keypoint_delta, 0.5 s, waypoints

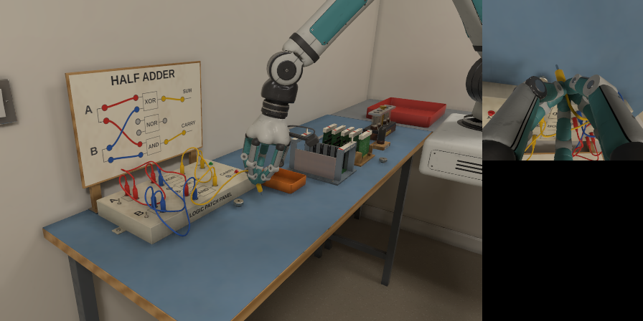R 48 333 786, -18 98 -4, -95 -18 -24, 6, tips 0 -3 143, 10 1 145, 8 12 149, -7 13 149, -10 1 145. Base. Camera 440, 0 35 94, 100 -1 0

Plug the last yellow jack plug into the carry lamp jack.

R473494609449490502462485504t500504498i484499491m498496498r501495498l515501490
